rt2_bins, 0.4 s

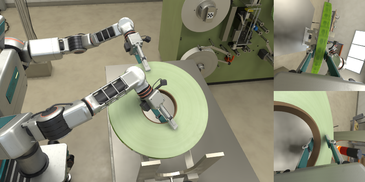R 814 -296 1231, 53 -33 -78, 40 -71 58, 49. L 751 -50 1343, 26 -88 -40, 4 -40 91, 30. Camera 562 -918 2045, 12 71 -69, 99 -15 2

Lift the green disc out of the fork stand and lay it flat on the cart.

0 131 156 142 126 125 137 183 121 153 135 126 125 138 255
